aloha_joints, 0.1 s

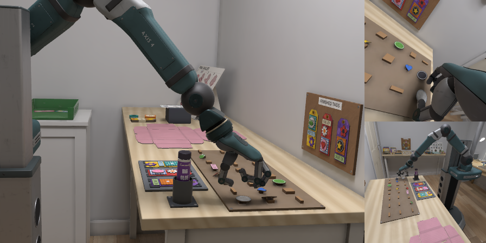R joints 109 42 97 4 0, -130 -599 30, 0 0 -100, -32 -95 0, 27, tips 16 18 106, 16 76 108, 6 43 74. Torso joints 595. Base. Camera -1010 -297 343, 97 -17 -17, -16 -99 4
[1.900, 0.727, 1.700, 0.065, -0.008, 0.28, 0.016, 0.018, 0.106, 0.016, 0.076, 0.108, 0.006, 0.043, 0.074, 0.595, 0.000, 0.000, 0.000]

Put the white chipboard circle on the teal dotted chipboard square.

[1.897, 0.725, 1.703, 0.063, -0.007, 0.28, 0.015, 0.018, 0.107, 0.016, 0.076, 0.107, 0.006, 0.043, 0.074, 0.595, -0.015, 0.000, 0.000]
